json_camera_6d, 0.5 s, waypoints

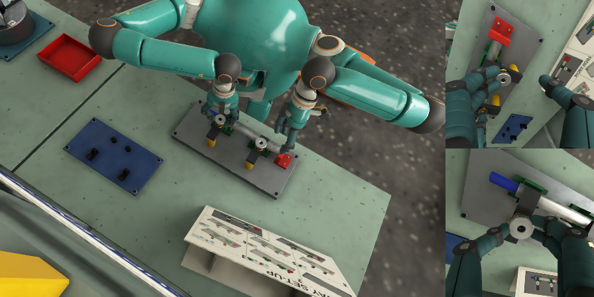R -10 -95 910, -8 43 90, 99 9 5, 26, tips 0 -21 145, 12 22 146, -12 22 146. L 170 -26 818, -17 60 78, -5 79 -61, 55, tips 0 37 146, 12 -36 147, -12 -35 146. Camera 1766, 9 -42 -90
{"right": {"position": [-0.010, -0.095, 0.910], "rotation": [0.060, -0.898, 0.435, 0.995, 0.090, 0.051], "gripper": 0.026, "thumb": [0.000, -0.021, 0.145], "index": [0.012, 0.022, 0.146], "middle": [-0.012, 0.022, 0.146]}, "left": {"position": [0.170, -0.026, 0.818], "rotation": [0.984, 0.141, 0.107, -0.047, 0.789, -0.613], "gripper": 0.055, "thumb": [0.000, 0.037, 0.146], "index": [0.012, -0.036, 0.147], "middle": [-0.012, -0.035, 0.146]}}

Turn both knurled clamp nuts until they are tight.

{"right": {"position": [-0.007, -0.097, 0.911], "rotation": [0.933, -0.277, 0.231, 0.348, 0.857, -0.379], "gripper": 0.011, "thumb": [0.000, 0.010, 0.129], "index": [0.012, -0.004, 0.134], "middle": [-0.012, -0.005, 0.134]}, "left": {"position": [0.122, -0.033, 0.860], "rotation": [0.909, -0.338, 0.244, 0.408, 0.841, -0.355], "gripper": 0.055, "thumb": [0.000, 0.037, 0.146], "index": [0.012, -0.035, 0.146], "middle": [-0.012, -0.035, 0.146]}}
